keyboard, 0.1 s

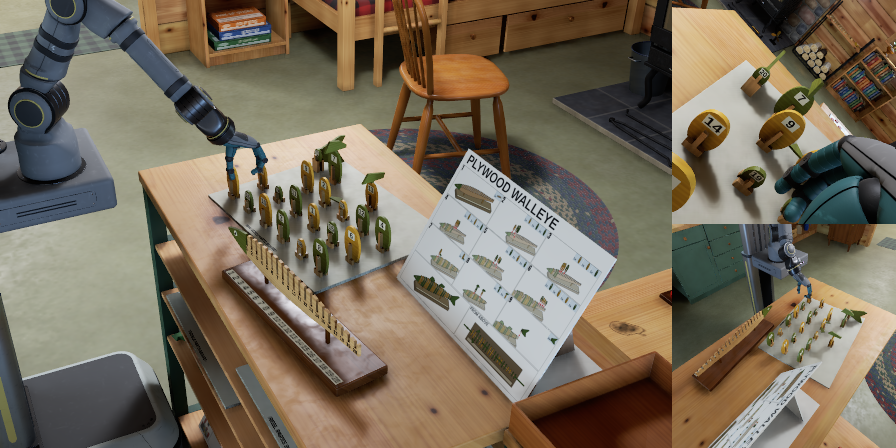R -200 949 1718, 0 100 0, 90 0 43, 43, tips 12 8 106, 17 73 107, 4 55 99. Base. Camera 1059, 0 53 85, 100 0 0

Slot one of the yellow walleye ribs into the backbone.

> z16 thumb 0 -3 0 middle 1 0 -7
